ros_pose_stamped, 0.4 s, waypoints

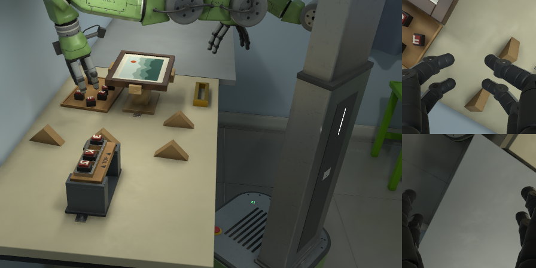R 365 -110 96, 0 -1 -100, 34 94 -1, 126, tips 18 -74 147, 18 74 147, -18 74 147, -18 -74 147. L 339 561 146, -7 -23 -97, -94 33 -1, 37, tips 18 27 147, 18 -26 146, -18 -26 146, -18 26 147. Base. Camera -592 1201 672, 54 -67 -52, -74 -66 9
right_pose: {position: {x: 0.3648, y: -0.1099, z: 0.0963}, orientation: {x: -0.172, y: -0.985, z: 0.003, w: 0.000}}
right_gripper: {position: 0.1261}
right_thumb: {thumb_x: 0.0184, thumb_y: -0.0738, thumb_z: 0.1467}
right_index: {index_x: 0.0184, index_y: 0.0736, index_z: 0.1467}
right_middle: {middle_x: -0.0184, middle_y: 0.0737, middle_z: 0.1467}
right_ring: {ring_x: -0.0184, ring_y: -0.0737, ring_z: 0.1467}
left_pose: {position: {x: 0.3390, y: 0.5606, z: 0.1456}, orientation: {x: 0.572, y: -0.811, z: 0.074, w: 0.095}}
left_gripper: {position: 0.0369}
left_thumb: {thumb_x: 0.0184, thumb_y: 0.0266, thumb_z: 0.1467}
left_index: {index_x: 0.0184, index_y: -0.0263, index_z: 0.1464}
left_middle: {middle_x: -0.0184, middle_y: -0.0260, middle_z: 0.1464}
left_ring: {ring_x: -0.0184, ring_y: 0.0263, ring_z: 0.1468}
base: {forward: 0.0000, left: 0.0000, turn_left: 0.000}

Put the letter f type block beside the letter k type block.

right_pose: {position: {x: 0.3650, y: -0.1097, z: 0.0964}, orientation: {x: -0.171, y: -0.985, z: 0.003, w: 0.001}}
left_pose: {position: {x: 0.3819, y: 0.5334, z: 0.1284}, orientation: {x: 0.242, y: -0.961, z: 0.047, w: 0.123}}
left_thumb: {thumb_x: 0.0184, thumb_y: 0.0261, thumb_z: 0.1467}
left_index: {index_x: 0.0184, index_y: -0.0270, index_z: 0.1463}
left_middle: {middle_x: -0.0184, middle_y: -0.0261, middle_z: 0.1463}
left_ring: {ring_x: -0.0184, ring_y: 0.0260, ring_z: 0.1467}
